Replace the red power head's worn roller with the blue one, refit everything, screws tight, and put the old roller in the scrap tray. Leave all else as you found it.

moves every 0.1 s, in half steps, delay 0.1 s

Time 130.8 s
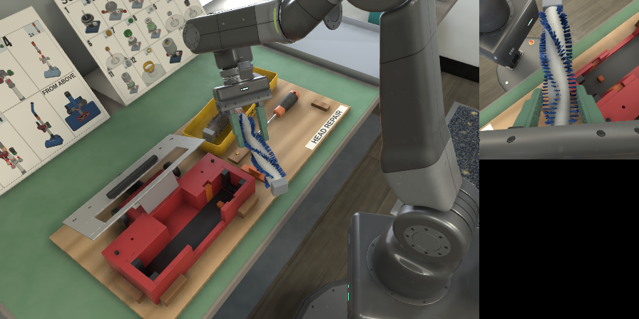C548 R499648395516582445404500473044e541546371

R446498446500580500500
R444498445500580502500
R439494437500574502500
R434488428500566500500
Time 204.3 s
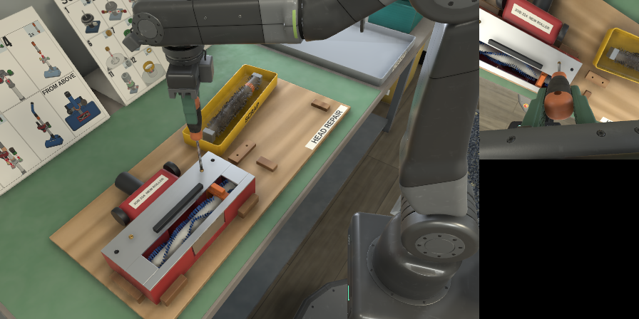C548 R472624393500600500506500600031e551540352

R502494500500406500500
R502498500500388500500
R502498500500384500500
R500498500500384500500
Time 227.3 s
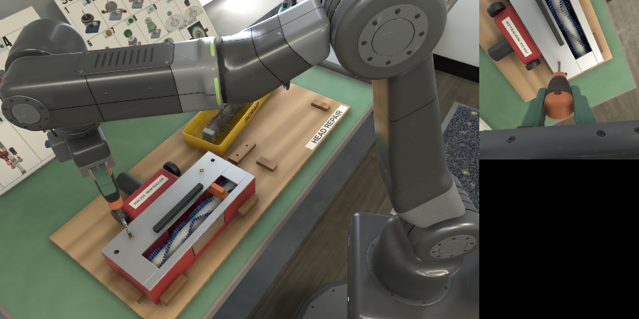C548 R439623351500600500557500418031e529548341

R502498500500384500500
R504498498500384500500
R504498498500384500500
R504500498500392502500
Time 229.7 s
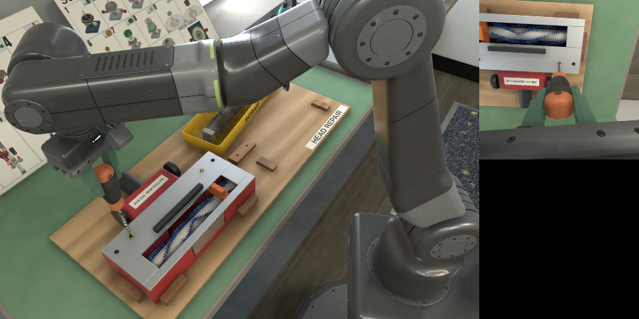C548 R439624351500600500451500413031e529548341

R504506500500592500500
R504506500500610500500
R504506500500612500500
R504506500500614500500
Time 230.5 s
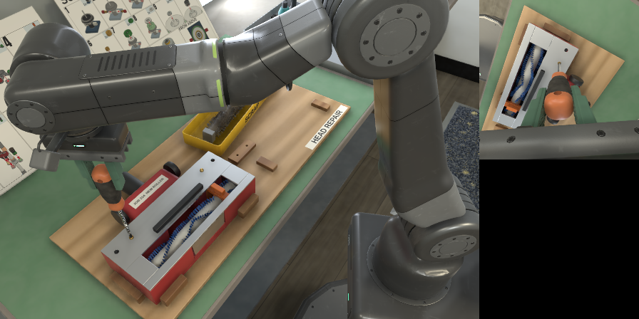C548 R439624351500600500401500512031e530547341

hold
R506484505500500500500
R511464511500492500500
R535462544500498500500
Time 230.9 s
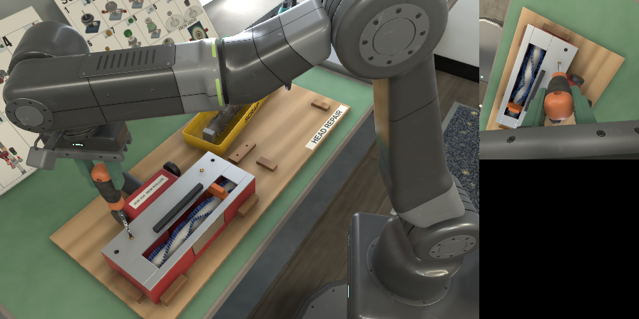C548 R439623352500600500401500512031e530547341

R562484575500508500500
R572496591500514500500
R574498593500516500500
R572498593500516500500
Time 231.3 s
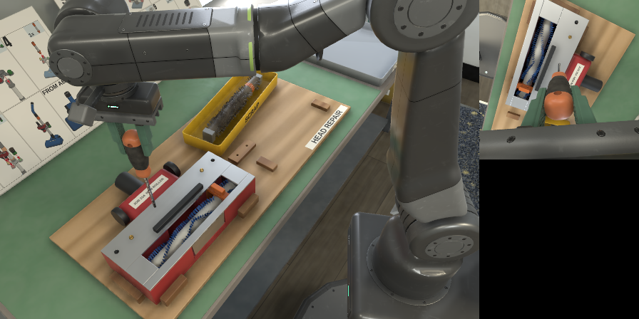C548 R452619368500600500402500518031e539543346

R574498591500516500500
R574498591502516498500
R572498591502516498500
R572498591500516500500
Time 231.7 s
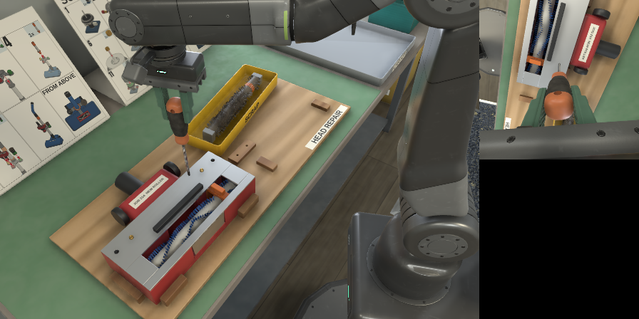C548 R468619388500600500405500530031e549540350

R572498593500516500500
R572502591496514502500
R569510588491514505500
R567518586485514508500
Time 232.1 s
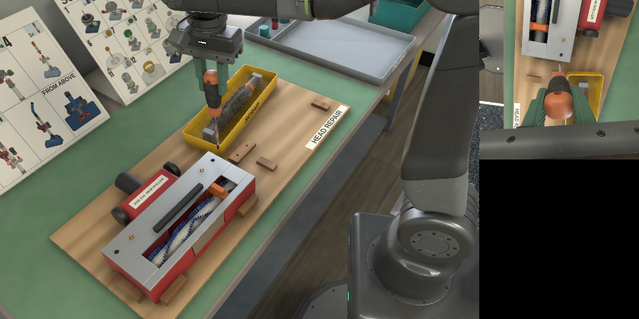C548 R483620408498600497409500541031e555539355

R565524584481512512500
R565526584478510514500
R565526582476510515500
R565524582476512515500
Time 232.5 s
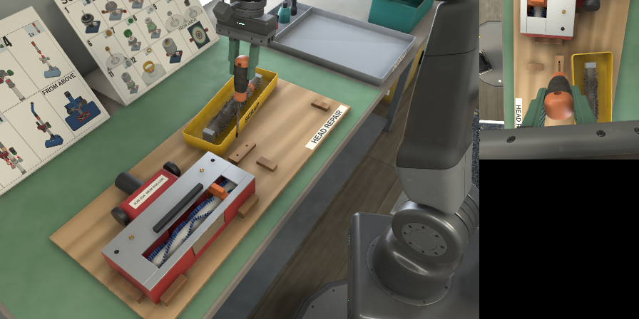C548 R497625426488598482413498549031e556540363

R565524584476512513500
R563524583476512513500
R563524582476510513500
R563524582476510513500
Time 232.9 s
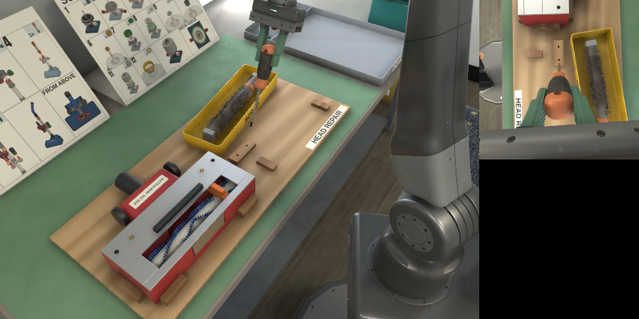C548 R511631445475590466418499557031e556544380

R560530575478512514500
R537552546485508510500
R513572513493504505500
R498564498
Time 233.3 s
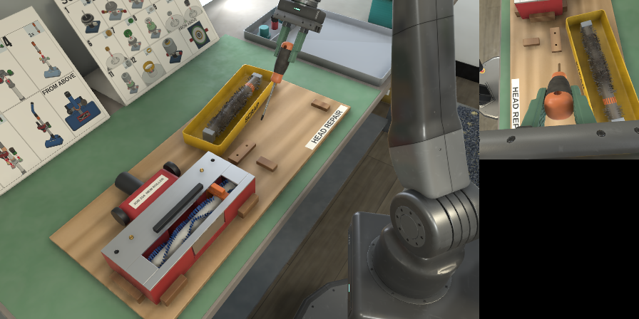C548 R521640459465582455422500562031e558553399

R498542496
R500520496
R500506496500500500500
hold
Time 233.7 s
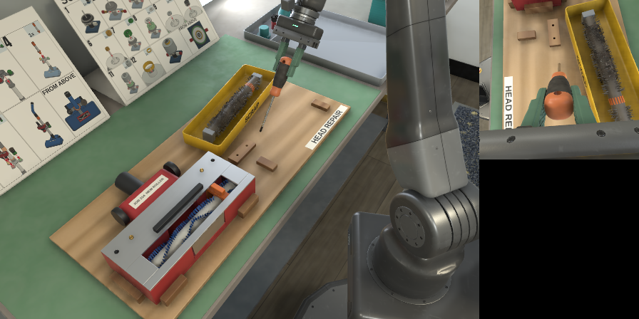C548 R521648458464582455422500563031e557556403

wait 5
R500498496500500500508
R500500498
R509512511
R519526524
R528544533
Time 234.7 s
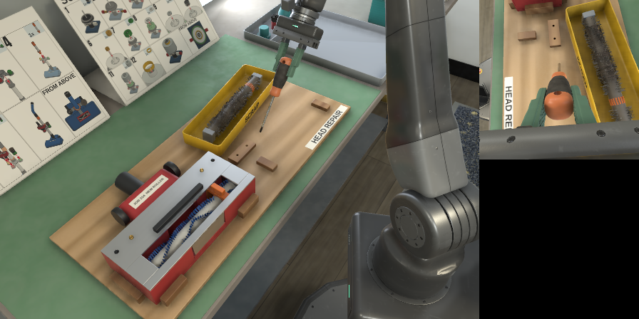C548 R521649459464581454422500562031e556557404

R528554535504500496508
R528560533
R525560529
R521562525
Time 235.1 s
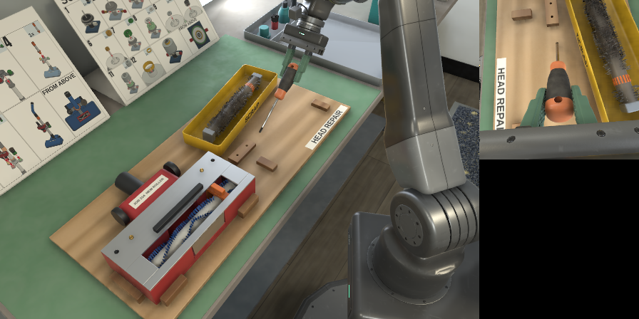C548 R528662467464582455422500562032e557565415

R518564520
R513556513
R507546507
R506538505
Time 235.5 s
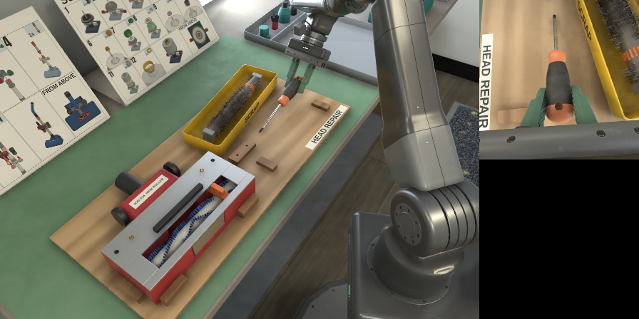C548 R531673471464582455422500562032e557571421

R506532503
R504518502
hold
R500500498
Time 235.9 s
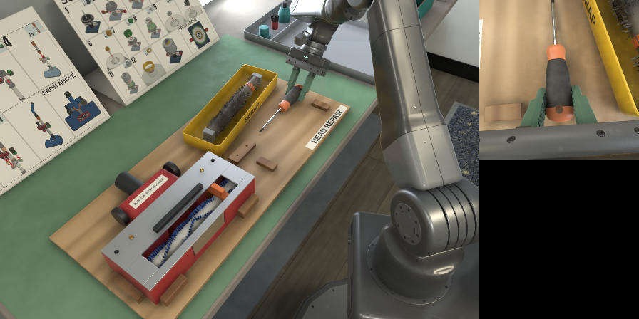C548 R532680472464582455422500562032e557575424

hold
R500500498502500500510
R500500498500500500509
hold
hold
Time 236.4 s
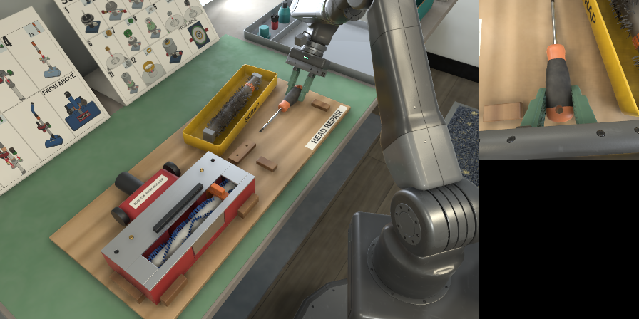C548 R532680472464581455422500563032e557575425

hold
hold
hold
hold
R502476500
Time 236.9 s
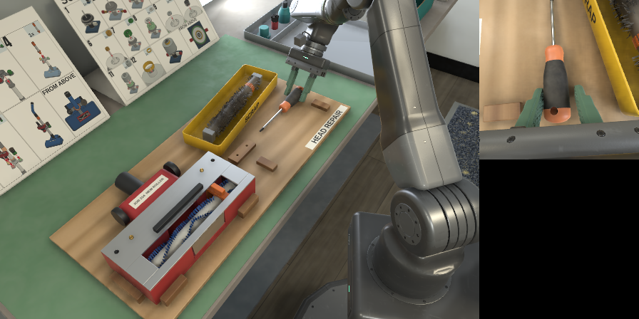C548 R532680472464582455422500562041e557575425

R504448502
R513420511
R522402523
R528398533
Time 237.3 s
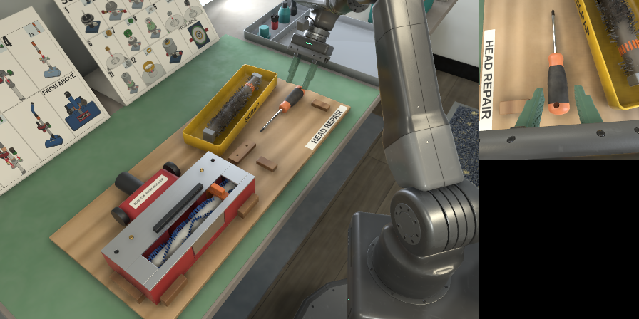C548 R534668474464582455422500563041e559571421

R528404535
R523426527
R516450516
R507476507
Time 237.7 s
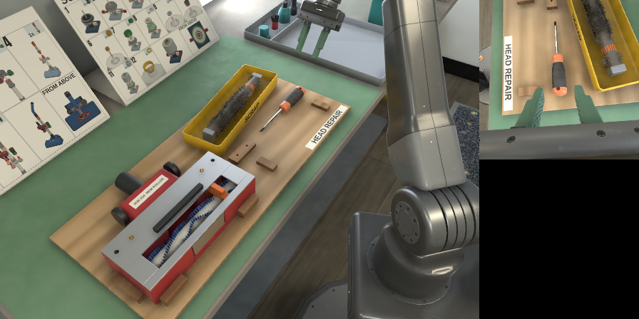C548 R539649481464582455422500563041e563568420

hold
R500500498
hold
hold
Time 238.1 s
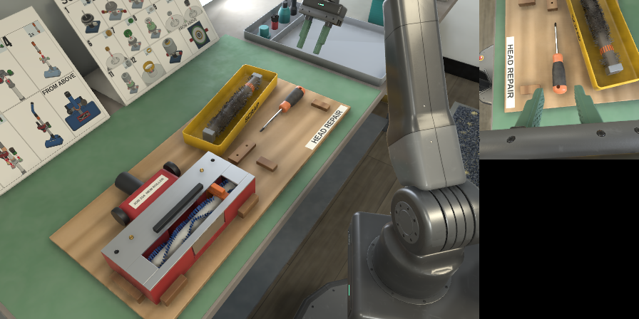C548 R540648482464582455422500562041e563568420

hold
hold
hold
hold
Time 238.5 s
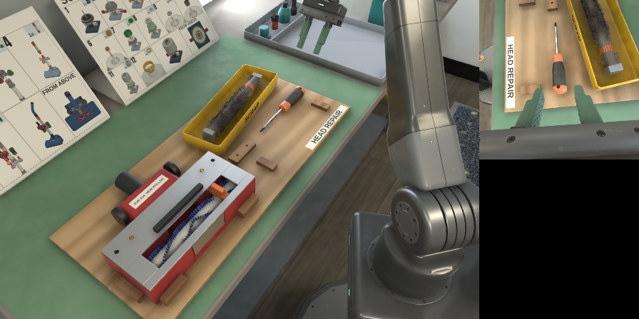C548 R540648482464582455422500562041e563568420

hold
hold
hold
hold
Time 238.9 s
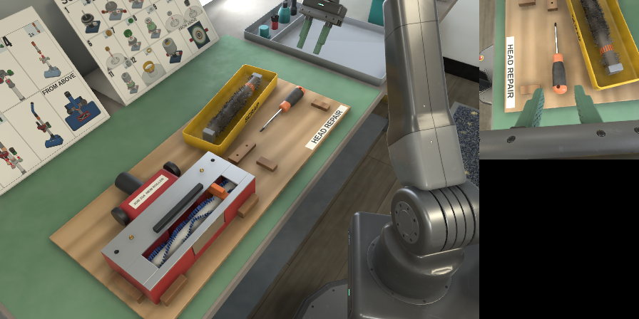C548 R540648482464582455422500562041e563568420

done
